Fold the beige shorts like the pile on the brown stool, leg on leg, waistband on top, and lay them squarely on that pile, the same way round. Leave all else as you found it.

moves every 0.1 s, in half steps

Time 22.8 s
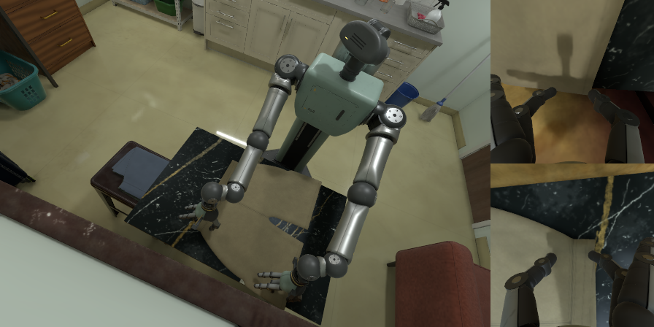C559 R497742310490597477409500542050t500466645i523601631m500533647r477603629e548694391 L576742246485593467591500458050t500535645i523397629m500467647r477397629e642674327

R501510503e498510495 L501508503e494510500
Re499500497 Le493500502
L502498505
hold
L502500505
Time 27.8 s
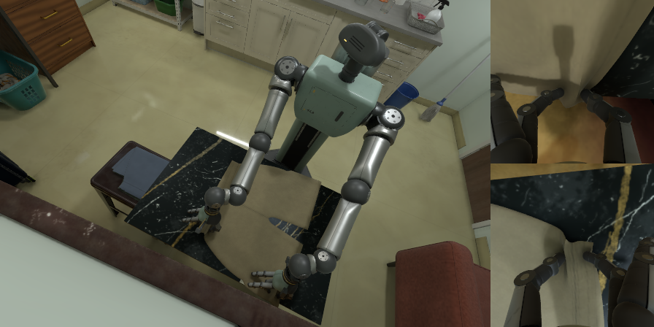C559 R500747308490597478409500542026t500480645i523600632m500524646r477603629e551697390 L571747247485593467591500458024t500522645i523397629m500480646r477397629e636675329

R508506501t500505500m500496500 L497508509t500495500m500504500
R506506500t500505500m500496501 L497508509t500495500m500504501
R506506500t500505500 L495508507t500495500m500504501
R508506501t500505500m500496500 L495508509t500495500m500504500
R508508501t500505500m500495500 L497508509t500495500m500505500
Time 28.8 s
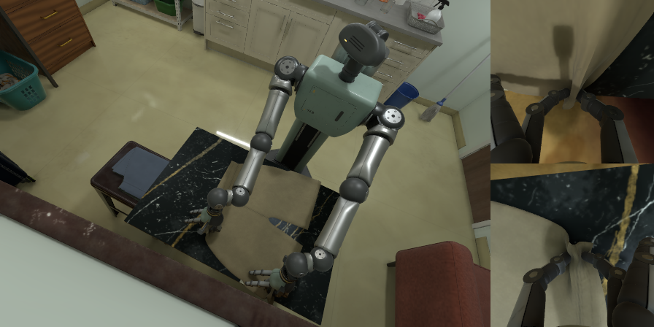C559 R503747307490597477409500542014t500490646i523600632m500522646r477603629e552696390 L569747248485593467591500458005t500512645i523397629m500490647r477397629e634674330

Rt500516491i500499500m500473490r500496503 Lt500494498i500501501m500509496r500501501
R499508504t500525484i500497503m500461479r500494505 Lt500483492i500505504m500524486r500505504
Rt500526483i500495504m500463477r500494505 Lt500473485i500506505m500536474r500506505
Ri500495504m500464478r500494505 L504506506t500472484i500506505m500539471r500506505
Ri500495504r500494505 Li500506505r500506505
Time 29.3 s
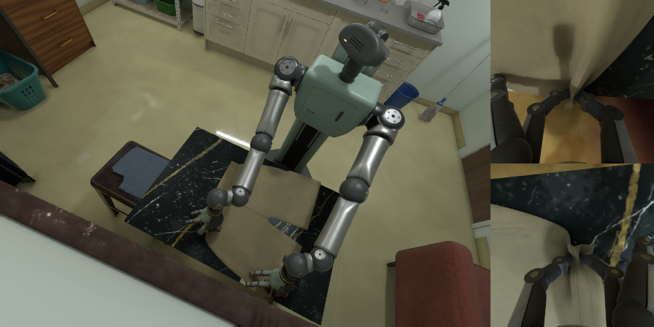C559 R503747307490597478409500542001t500494643i523594636m500513644r477596635e552697390 L568747248484593467591500458000t500510644i523403634m500493646r477403634e634674330

Ri500495503r500493505 Li500506505r500506505
Rr500493504 Li500507505r500507505
Ri500497502 Li500506504r500506504
R499502504i500494503r500495503 L505502504
R499496504499500502500r500493504 L507496505i500505503r500504502
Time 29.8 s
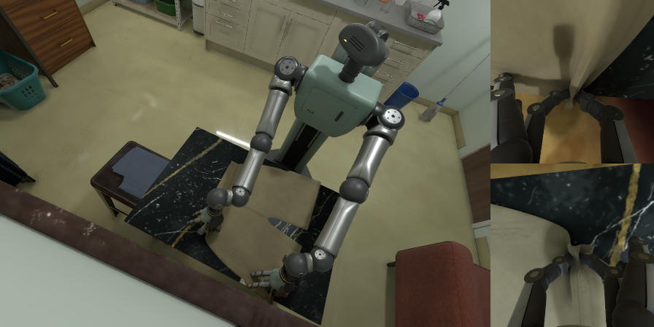C559 R503747307490597478409500542001t500494643i523588641m500513644r477587641e552697390 L568747248484593467591500458000t500510644i523409638m500493646r477411640e634675330

R501490504r500493504 L505486504i500506503r500504502
R501486504497500501500i500495502 L504476506i500506503r500504502
R501480504495500502500i500495502r500497501 L504468508497500501500i500506503r500505502
R502476507495502502500i500495502 L505466508495500502500i500506503r500505502
R502476507497502503500r500498501 L507464511i500506503r500505502
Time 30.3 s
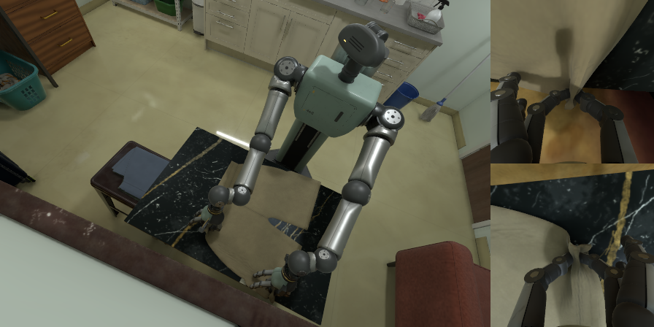C559 R503744307489596475409500542001t500494643i523580644m500513644r477580644e552699391 L569742249484593466591500458000t500510644i523416642m500493646r477418643e638676328

R501476509497500503500r500498501 L506460513497500501500i500505502r500504502
R502474511496500501500 L504456512497500501500
R502472511495500502500 L507456515497500501500
R504470512495500502500e486514514 L508456520497500501500
R505470515495500502500e482518519 L510456520497500501500
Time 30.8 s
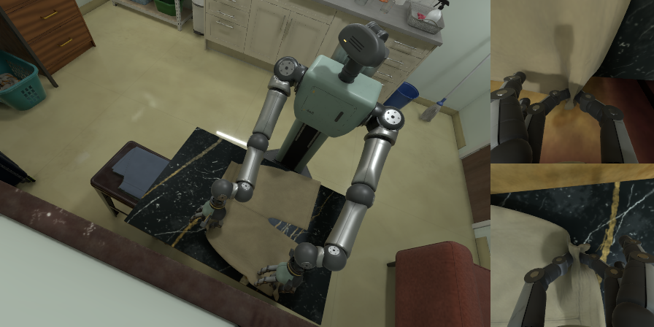C559 R504737309486595471409500542001t500494643i523578645m500513644r477578645e549702394 L570730252483591463591500458000t500510644i523423645m500493646r477422645e642678327

R507470517495500502500e481516519 L511454523495500502500
R507470517495500502500e480516520 L512454526
R507472517495500502500e482518521 L512458526497500501500
R507478517496500501500e487516519 L506462525497500501500
R505480515496500501500e490512516 L504466525497500501500e475530521
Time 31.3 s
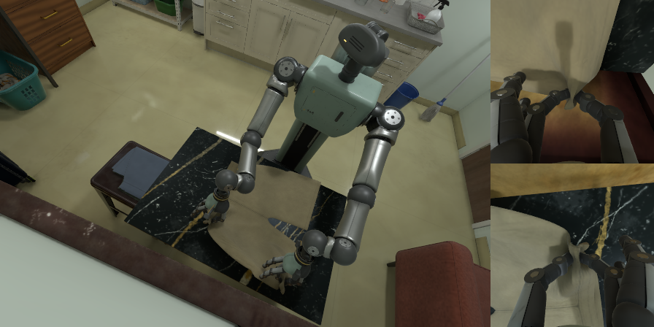C559 R505730313484593467409499542001t500494643i523578645m500513644r477578645e542707401 L573720257481589459591500458000t500510644i523423645m500493646r477423645e644680326

R505478515495500502500 L504464525495500502500e453562547
R507480517495500502500 L514470526e442566560
R508478520496500501500 L520470528e443548558
R510478520496500501500 L518468534496498499500e448534556
R511478523495500502500e490516522 L517464536496498501500e453528553
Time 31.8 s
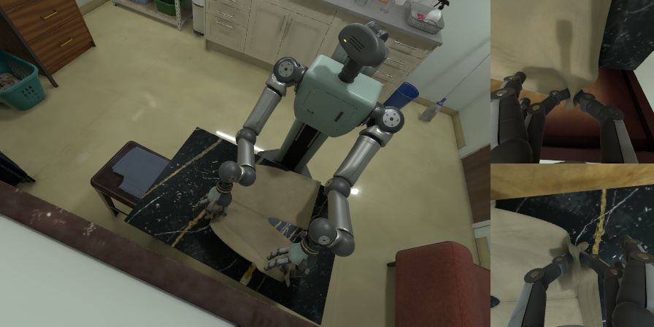C559 R507725317483591463409500542001t500494643i523578645m500513644r477578645e537709407 L575711263479588458591501458000t500510644i523422645m500493646r477423645e629694342

R511480523495500502500e492516523 L519466537496500501500e463524548
R509480522495500502500e489508517 L517470536496500501500e478524539
R510482520 L516474533e493528531
R510486519497500501500 L514476531497500501500e505532521
R509486516497500501500 L511480527497500501500e511530517
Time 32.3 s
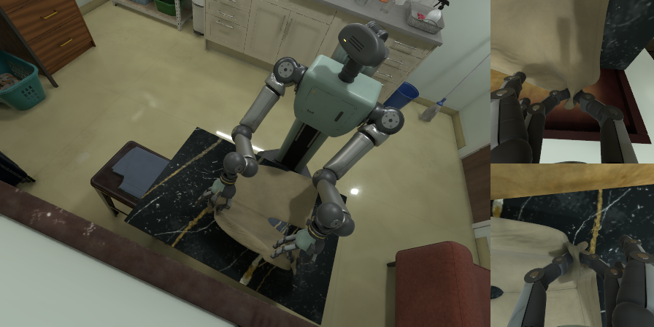C559 R509720322481589459409500542001t500494643i523578645m500513644r477578645e532712413 L580704272479587455591500458000t500510643i523422645m500493646r477423645e623702354

R509488516497500501500e500510513 L510482525497500501500e513526511
R508490513497500501500e507514511 L510486520e515522505
R505492510497500501500 L509490516498500499500e514516503
R502494505 L505494508
hold
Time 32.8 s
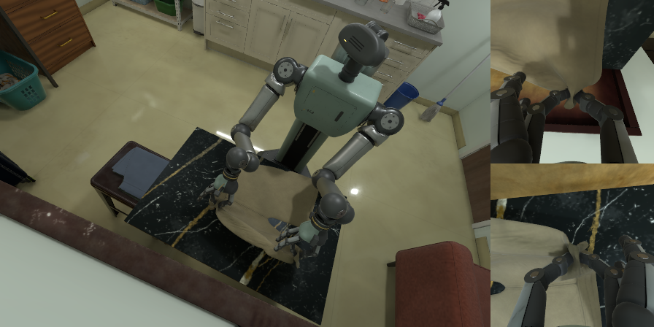C559 R511718325480588457409500542001t500494643i523578645m500513644r477578645e532714416 L582700277478586453591500458000t500510643i523422645m500493646r477423645e625707357

hold
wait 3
L502498501
R502498501 L503498499
hold
hold
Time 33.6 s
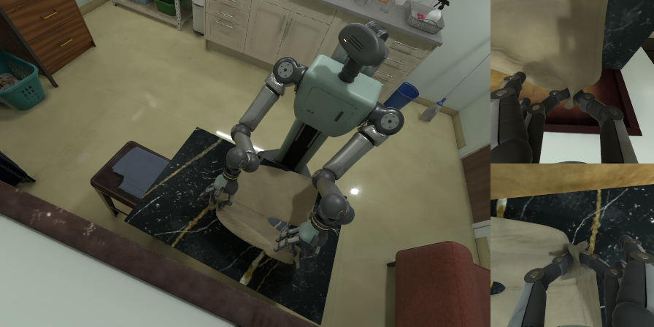C559 R511718325480588457409500542001t500494643i523578645m500513644r477578645e532714416 L582700277478586453591500458000t500510643i523422645m500492646r477423645e625707357

R502496501 L502498501
hold
R502498501
hold
R501500503e513498500 Le510496497
Re516494502 Le515492499
Re519490500 L502500501e517490500
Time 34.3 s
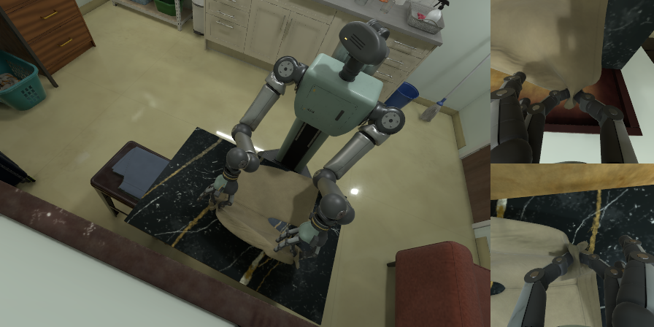C559 R511718325480588457409500542001t500494643i523578645m500513644r477578645e533713416 L582700277478586453591500458000t500510643i523422645m500492646r477423645e626706357

Re523488502 Le517488500
Re525484501 L501500503e519484500
Re529482502 Le522482499
Re532480501 Le524480498
Re536480500 Le526478499
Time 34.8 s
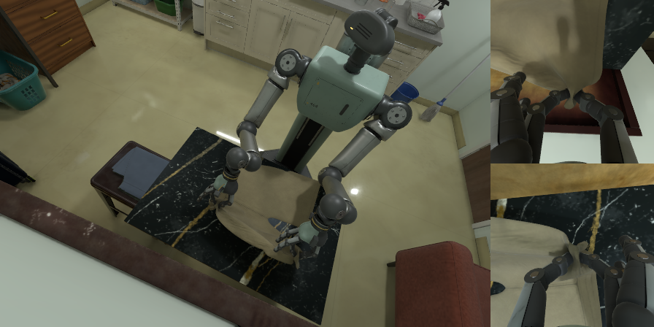C559 R511718325480588457409500542001t500494643i523578645m500513644r477578645e539709418 L582700277479586453591500458000t500510643i523422645m500492646r477423645e631702358

Re539478499 Le527478497
Re541476498 Le529476496
R502498501e544474497 Le532474494
Re546474495 Le532474493
Re544474495 Le531474492
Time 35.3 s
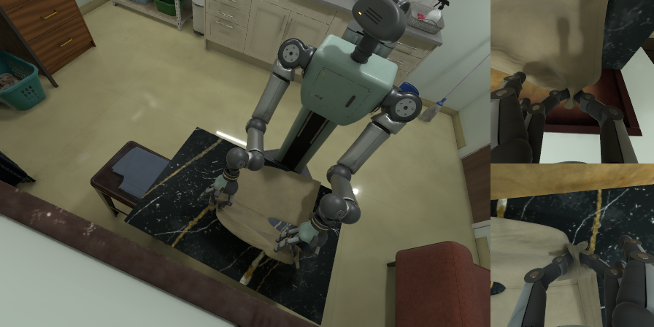C559 R511718325480588457409500542001t500494643i523578645m500513644r477578645e550702418 L582700277479586453591500458000t500510643i523422645m500492646r477423645e639696358

Re541476493 Le529476491
Re536476494 Le524476492
R501496503e532478493 Le522478491
Re525482494 Le518482492
R501496503 L501496503
